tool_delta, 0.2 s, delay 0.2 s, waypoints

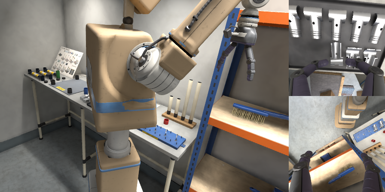R 338 138 642, 0 100 0, -34 0 94, 126, tips 0 -74 146, 0 74 147. L -193 611 1233, 0 100 -1, 87 0 -50, 40, tips 0 28 130, 0 -28 131. Base. Camera 670, 4 39 92, 99 -10 0

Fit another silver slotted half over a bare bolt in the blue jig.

R500500500500500500500 L500500512500500501501t500500500i500500500 B500500500
